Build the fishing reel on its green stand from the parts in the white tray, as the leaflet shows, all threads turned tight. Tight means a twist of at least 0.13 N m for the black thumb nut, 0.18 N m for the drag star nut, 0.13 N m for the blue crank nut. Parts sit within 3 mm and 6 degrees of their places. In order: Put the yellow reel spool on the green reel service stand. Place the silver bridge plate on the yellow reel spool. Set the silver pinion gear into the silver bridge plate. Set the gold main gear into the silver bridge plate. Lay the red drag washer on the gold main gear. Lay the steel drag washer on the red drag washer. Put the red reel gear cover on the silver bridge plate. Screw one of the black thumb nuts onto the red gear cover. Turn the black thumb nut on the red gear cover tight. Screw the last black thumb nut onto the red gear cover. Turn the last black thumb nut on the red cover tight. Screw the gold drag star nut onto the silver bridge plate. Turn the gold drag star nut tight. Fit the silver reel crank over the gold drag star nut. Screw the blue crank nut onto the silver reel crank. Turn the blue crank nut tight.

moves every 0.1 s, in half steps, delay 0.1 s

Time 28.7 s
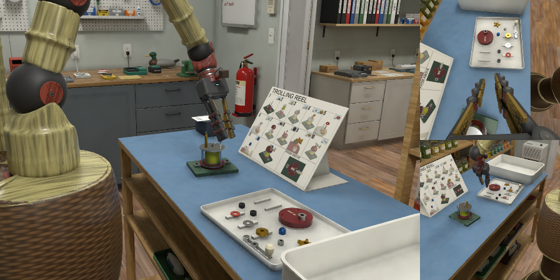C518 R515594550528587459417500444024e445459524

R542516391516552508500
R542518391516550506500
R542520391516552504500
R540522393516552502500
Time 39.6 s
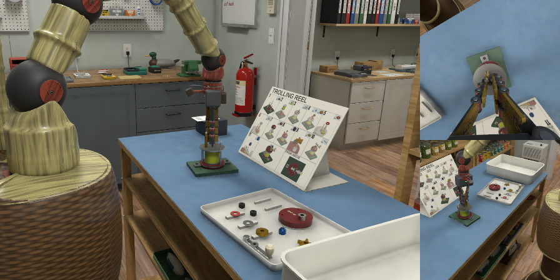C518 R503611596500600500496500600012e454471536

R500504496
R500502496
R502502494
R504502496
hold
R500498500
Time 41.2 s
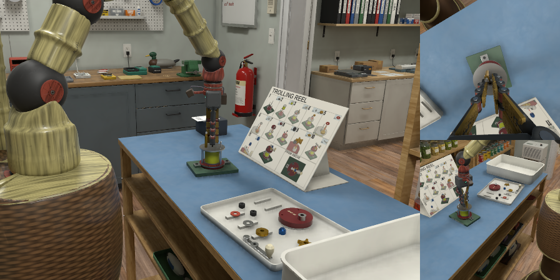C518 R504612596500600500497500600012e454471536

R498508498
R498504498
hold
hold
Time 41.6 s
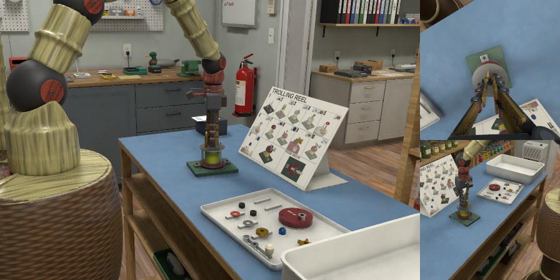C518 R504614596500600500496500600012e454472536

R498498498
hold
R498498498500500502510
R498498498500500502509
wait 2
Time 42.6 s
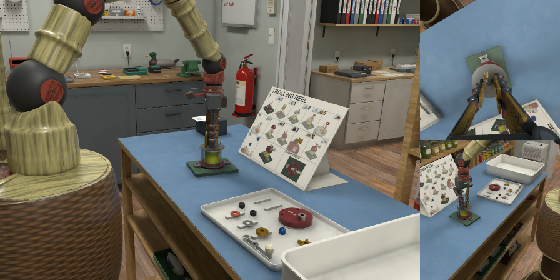C518 R504614596499600500496500600021e455473537

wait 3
R500496494
R502496492
hold
hold
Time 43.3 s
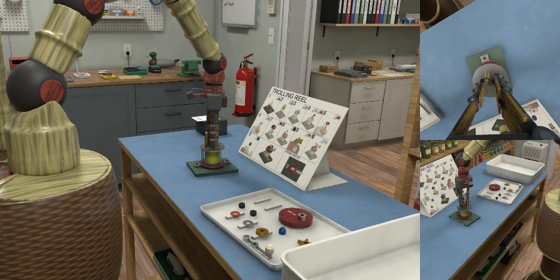C518 R504614595499600500496500600021e455472536

hold
R498474498
R498448498
R500418498
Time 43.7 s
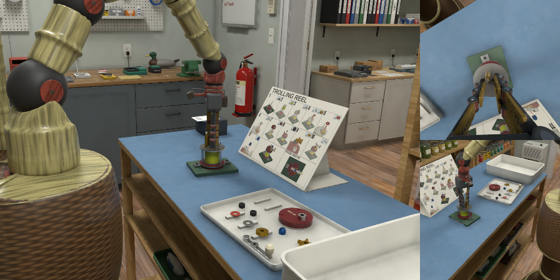C518 R504613595499600499496501600021e455472536

R500408490
R509424464500496500500
R517452432500494500523
R526474406500492500500
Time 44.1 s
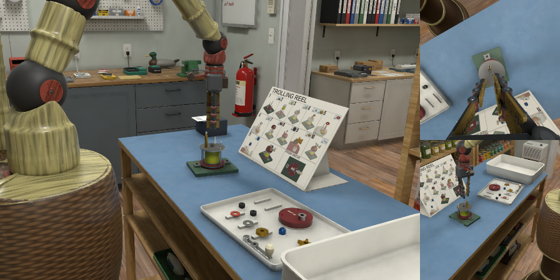C518 R505596592500600500495500600021e450463528

R530488392500490500500
R530498386500490500500
R530504386498490500500
R530508386498490500500
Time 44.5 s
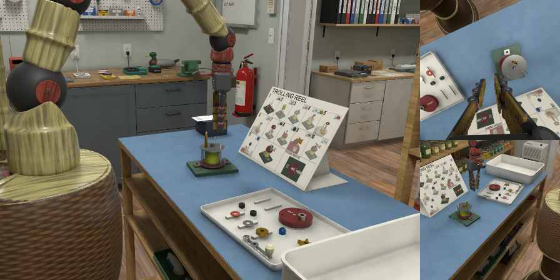C518 R511593571500600501489499599023e450456516

R530510386498490500500
R530512386498490500500
R532514387498490500500
R530518386498492500500
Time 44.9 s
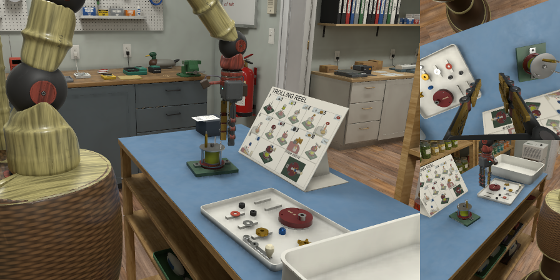C518 R517596547499600501481499598044e453454505

R530520388498492498500
R530522388498490498500
R530524388498490498500
R530528390498490500500
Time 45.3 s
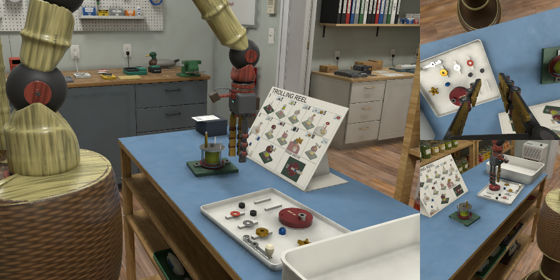C518 R524601523499600501474499597044e457454495

R530532392498490500500
R530536392498490498500
R528542394498490498500
R526550400498490498500
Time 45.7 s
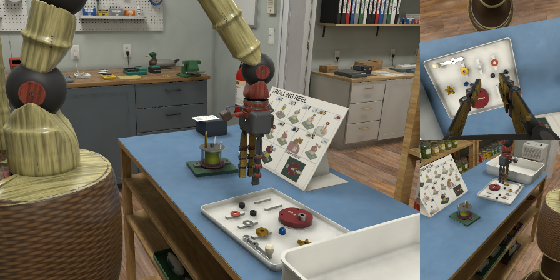C518 R530608499499600501467498594044e464458486

R523558410498492498500
R517556434498494498500
R509548462498494500500
R502532486
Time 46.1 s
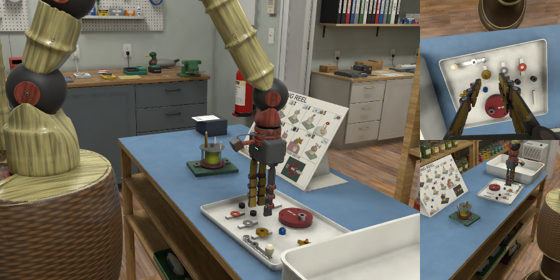C518 R535620480499600502461498592044e474465477

R500516496
R498504500498500498500
hold
Re514494504
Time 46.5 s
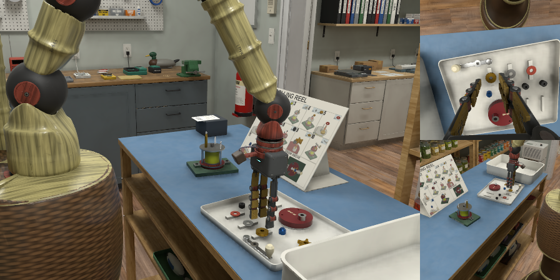C518 R536625478499600501460499591044e477469476

hold
hold
R496514500
R496528500
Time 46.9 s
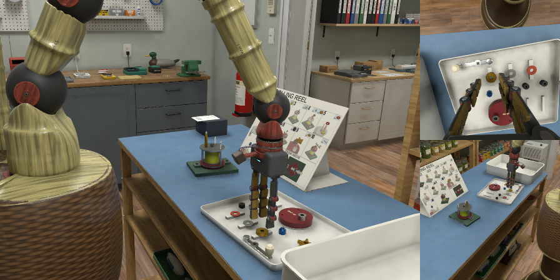C518 R536625478499600501460499591044e478468476

R498530500500500498500
R500522502
R496514502
R496506500
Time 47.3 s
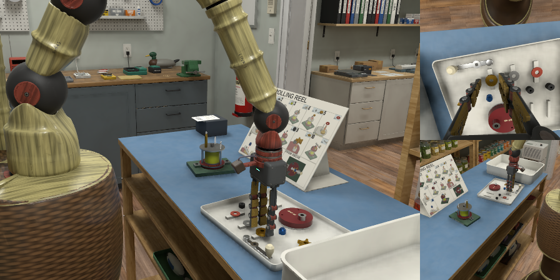C518 R536631478499600501460499591044e481472476

hold
hold
R498496500498500500481
hold
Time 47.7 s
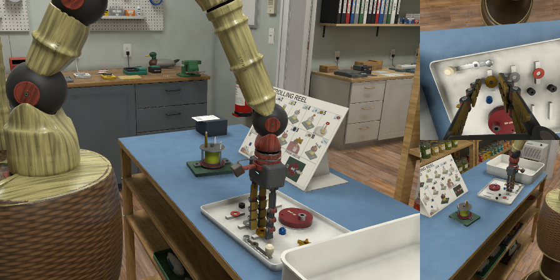C518 R536633478500600501459499591044e482473476

hold
hold
hold
hold
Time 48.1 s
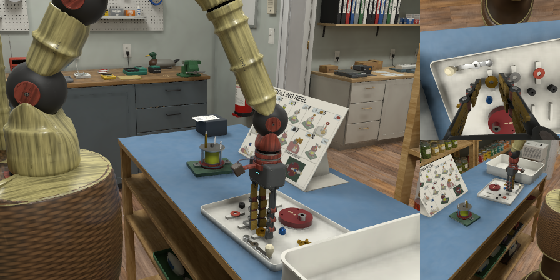C518 R536633478499600500459500591042e482473477

hold
hold
hold
R498496502500500500494
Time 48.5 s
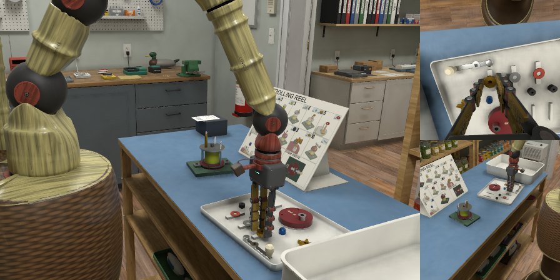C518 R536633478499600500459500591030e482473477

hold
hold
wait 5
R496496502
hold
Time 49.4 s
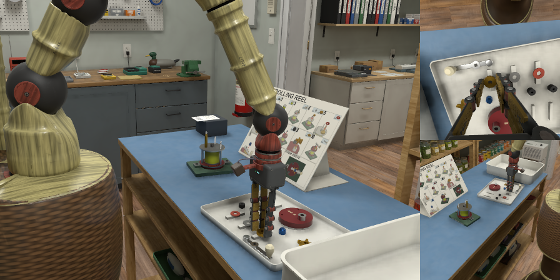C518 R536633478499600500459500591030e482473477

R496496502
hold
hold
R498472500
R496446502
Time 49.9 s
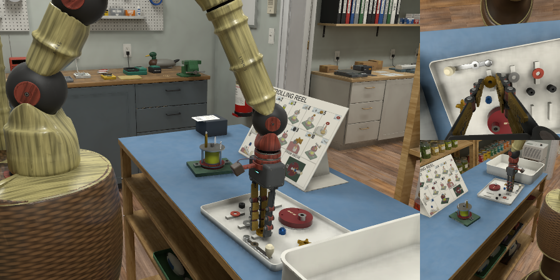C518 R535633479499600500459500591030e482473477

R494422512500496498500
R488412528500492500500
R483410552500490500500
R473416576500488502500
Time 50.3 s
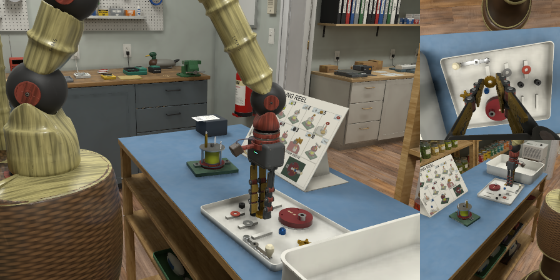C518 R535618481501600500457500590030e473463478

R468428593500488502500
R464438601502488502500
R462450605502488502500
R462458609502488502500
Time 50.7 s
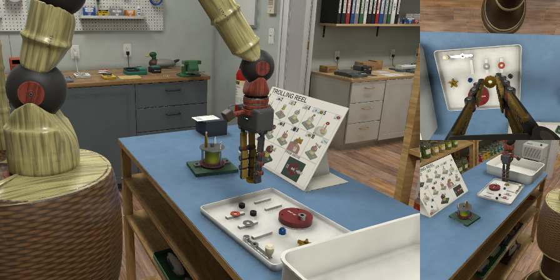C518 R529603500500600499449501586030e460454486

R460464611502488502500
R460468613502488500500
R460474613502488500500
R460478613502486502500
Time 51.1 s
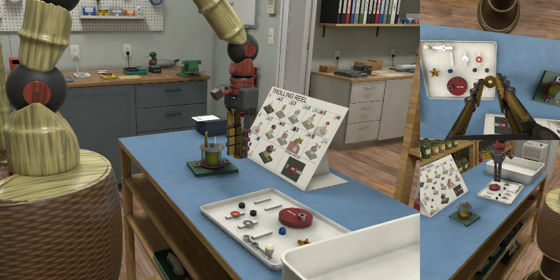C518 R521595524500600499442501582030e452451495

R460482613502486502500
R462484615504488500500
R460488615504488500500
R462492615502488502500
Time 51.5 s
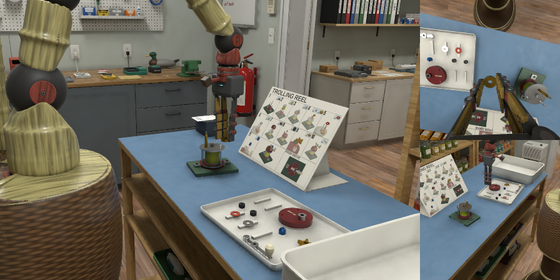C518 R513592548500600499435501576030e448451505

R460496613502488502500
R462500613502488500500
R460506611502488500500
R462514607502488502500
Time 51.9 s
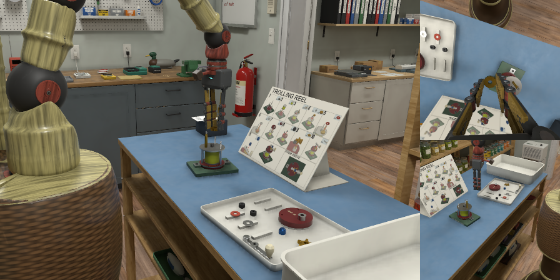C518 R505591573500600499428501570030e446455517

R471520588504490502500
R479522560504494500500
R490516528504496500500
R496510508
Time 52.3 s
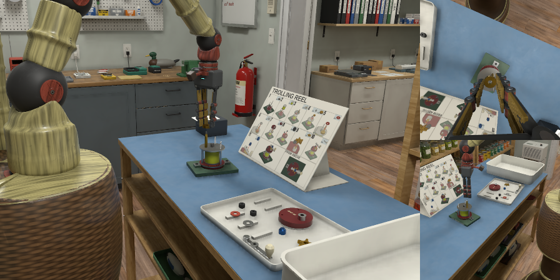C518 R499595592500600499424500565030e446461528

hold
hold
hold
R498498500
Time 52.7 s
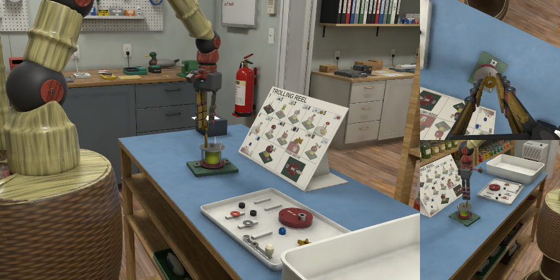C518 R498597594499600500423499564030e447462529

hold
R500498496
hold
hold
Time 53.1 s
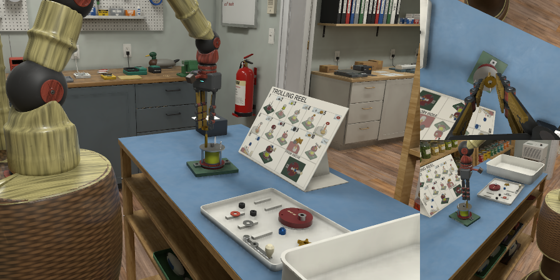C518 R498597594499600500423499564030e447462529

hold
R500506498
R500514498
R500514496498500500500
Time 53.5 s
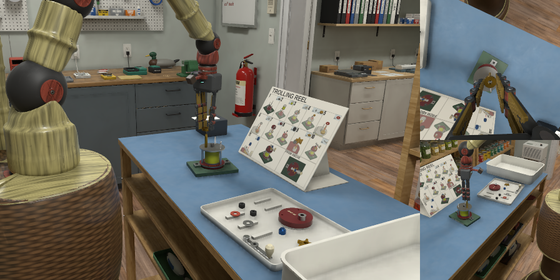C518 R498599594499600500423499564030e447462529

R500508496
R500506496
R498506496
R498506496
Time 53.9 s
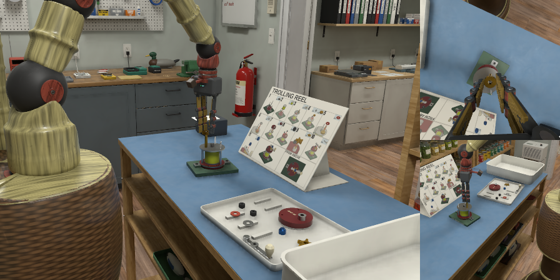C518 R499601594499600499423500564030e448464531

hold
R500500498
hold
hold
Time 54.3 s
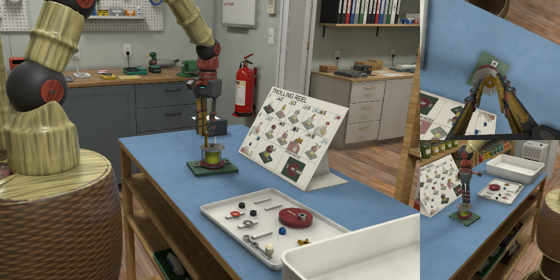C518 R499603594499600499423500564030e449465531

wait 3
R500496496
hold
hold
R500496496
hold
hold
R500500496
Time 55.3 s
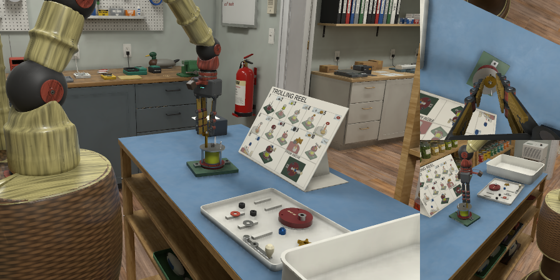C518 R499603594499600499423500564030e449465531

R500504496
R500506498
hold
R500504498
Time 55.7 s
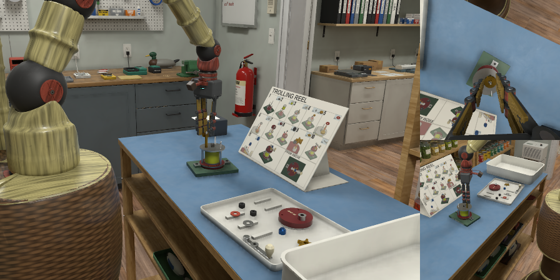C518 R499603593499600499423500564030e449465531

hold
R500504496500500498500
hold
hold
R498502498
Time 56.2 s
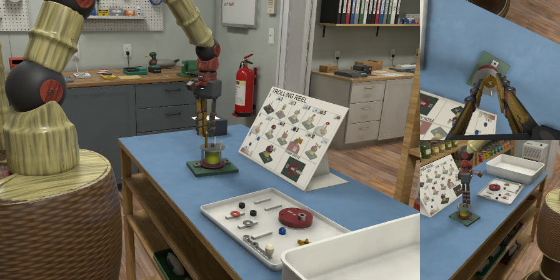C518 R499603593500600500423500564030e449465531

R498502500
hold
R496498496
R498494494
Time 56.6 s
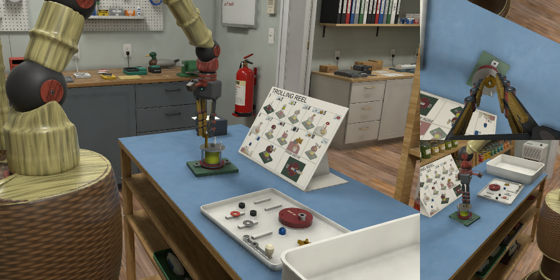C518 R499604594500600499423501564030e449465532

R500494492
hold
R502496496
R502496498
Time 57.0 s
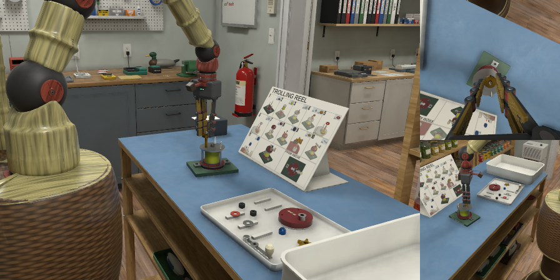C518 R499604593500600499423500564030e449465531

R502496500
R500498498
hold
R498498496
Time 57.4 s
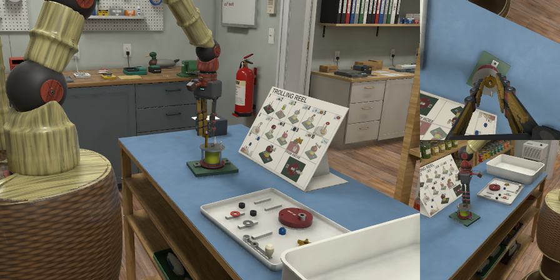C518 R499604594500600499423500564030e449465532

hold
hold
hold
R500506496
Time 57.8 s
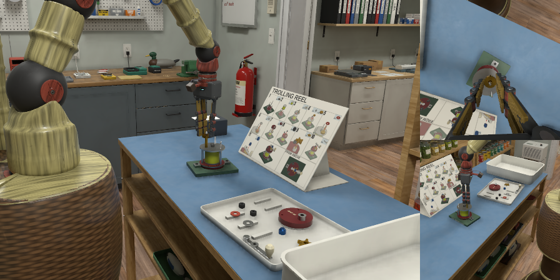C518 R499604593500600499423500564030e449465531

R500518496
R500530498
R500534498
R500528498
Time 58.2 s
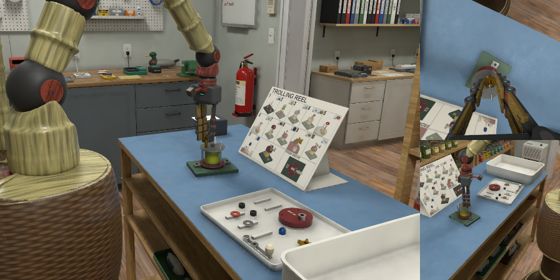C518 R499609594500600499423500564030e450467533

R500518496502500500500
R500510496
R500504496
hold
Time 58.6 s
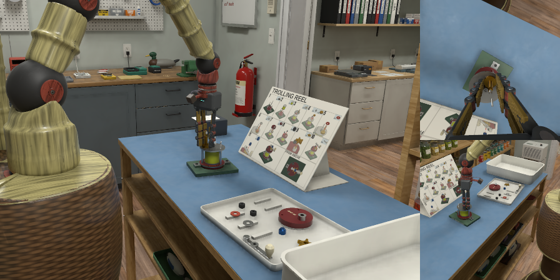C518 R499614594500600500423500564030e452470535

hold
R500498496500500500510
hold
hold
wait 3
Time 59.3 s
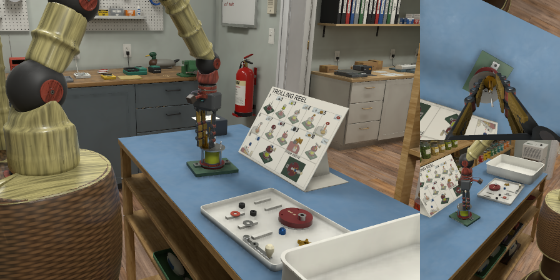C518 R499614593500600500423500564031e452470535

hold
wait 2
R498496498
hold
hold
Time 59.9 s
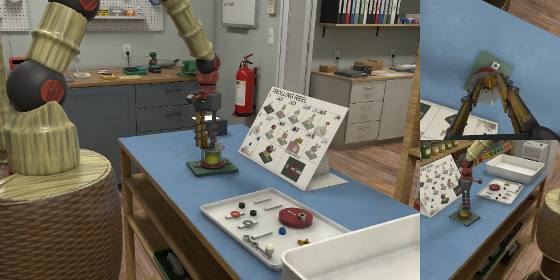C518 R499614593500600500423500564040e452470535

hold
R500474498
R500448496
R498420496
R498408490
